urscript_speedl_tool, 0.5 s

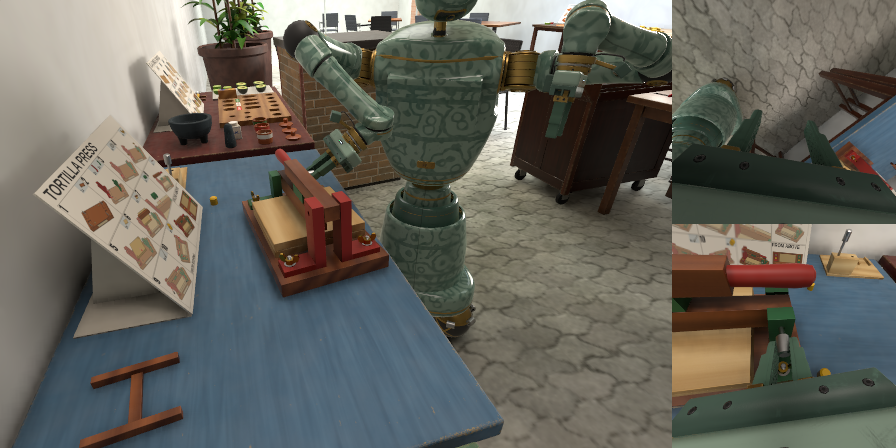R -73 393 921, -81 55 -18, -38 -26 89, 17. L 472 270 831, -12 98 -16, -60 -20 -77, 60. Base. Camera 483, -2 51 86, 100 3 0

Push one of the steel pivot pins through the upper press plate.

speedl(in_tool([0.015, 0.001, 0.020, 0.00, 0.00, 0.00]), a=5) # right
rq_move(255) # right
speedl(in_tool([0.000, 0.000, 0.000, 0.00, 0.00, 0.00]), a=5) # left
rq_move(116) # left
set_base([0.000, 0.000, 0.000])
